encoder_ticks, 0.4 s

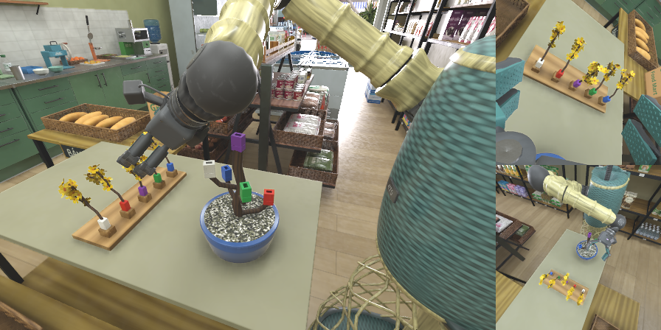R joints 122 11 75 116 68 97 94, 677 109 1176, 76 -26 -59, -5 -93 36, 112. Torso joints 643. Base. Camera 396 451 1375, 21 -82 -53, -97 -25 0
3436,2178,2902,3366,2826,3153,3117,112,643,0,0,2048

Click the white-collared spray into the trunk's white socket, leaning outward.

3406,2184,2912,3338,2848,3159,3073,112,643,0,0,2048
